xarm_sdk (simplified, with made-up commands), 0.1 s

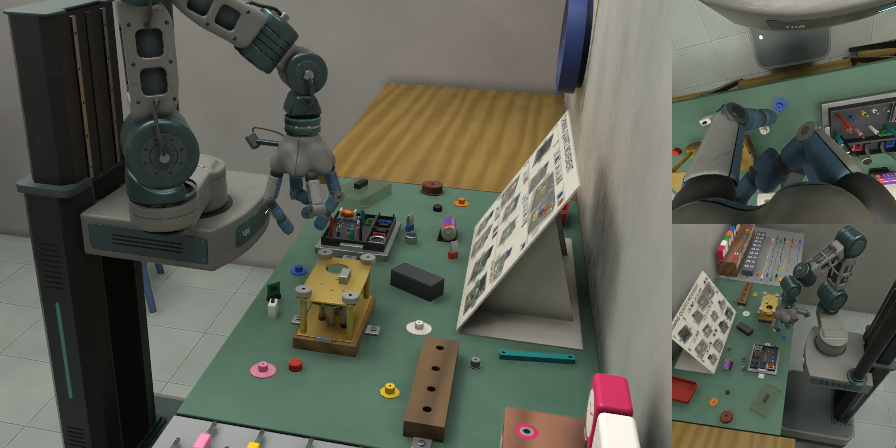R 294 -48 91, 2 -4 -100, 82 58 0, 36, tips 0 -27 157, -23 0 98, 0 29 157, -21 0 124. Base. Camera 650 -1205 617, -23 89 -40, 97 26 2
arm.set_servo_cartesian([294.0, -47.8, 90.8, -179.8, 2.4, 125.3])
arm.set_gripper_position(193)
arm.move_thumb(0.0, -26.7, 157.5)
arm.move_index(-23.3, 0.0, 98.4)
arm.move_middle(0.0, 28.7, 157.3)
arm.move_ring(-21.1, 0.0, 124.4)
base.move(0.0, 0.0, 0.0)

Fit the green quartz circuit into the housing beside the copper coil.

arm.set_servo_cartesian([288.6, -101.2, 78.8, -179.9, 3.5, 133.8])
arm.set_gripper_position(192)
arm.move_thumb(0.0, -26.9, 157.5)
arm.move_index(-23.4, 0.0, 98.1)
arm.move_middle(0.0, 29.0, 157.3)
arm.move_ring(-20.9, 0.0, 124.2)
base.move(-0.1, 0.0, 0.0)
